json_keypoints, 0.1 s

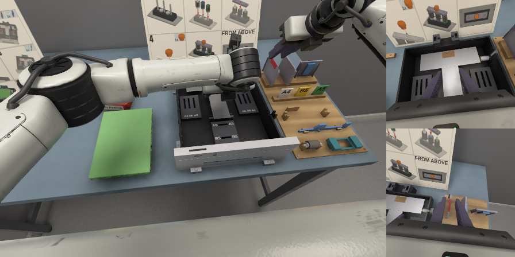R 630 -337 113, 57 0 -82, 1 -100 0, 30. L 560 -128 24, 57 1 -82, 2 -100 0, 53. Base. Head -6 56. Camera 141 -7 444, 56 -5 -83, -10 -100 0
{"right": {"points": [561.4, -337.6, 211.8, 629.9, -312.2, 113.4, 630.6, -361.9, 113.6]}, "left": {"points": [491.2, -129.1, 121.9, 560.8, -164.9, 23.7, 559.6, -91.4, 23.6]}, "base": [0.0, 0.0, 0.000], "head": [-0.098, 0.978]}

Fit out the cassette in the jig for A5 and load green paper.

{"right": {"points": [561.4, -337.6, 211.8, 629.9, -312.2, 113.5, 630.6, -361.9, 113.7]}, "left": {"points": [491.1, -129.0, 122.0, 560.8, -173.4, 23.9, 559.4, -83.0, 23.6]}}
